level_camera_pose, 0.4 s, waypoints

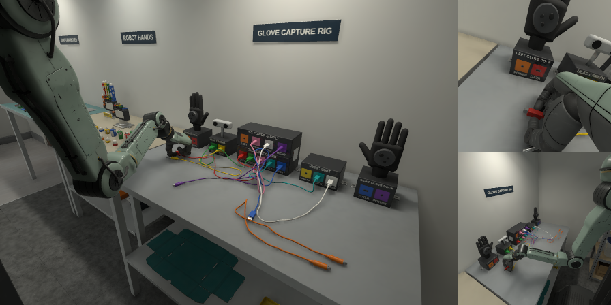R -241 467 1031, -16 96 24, 78 -3 62, 5, tips 22 39 129, 24 73 130, 7 52 90, -13 48 80. Base. Camera 467, 0 40 92, 100 -1 0
R440617508484596524578497562005t500500500i500500500m500500500r500500500 B500500500

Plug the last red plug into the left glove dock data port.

R441615509469594511572516567005t501500500i499501500
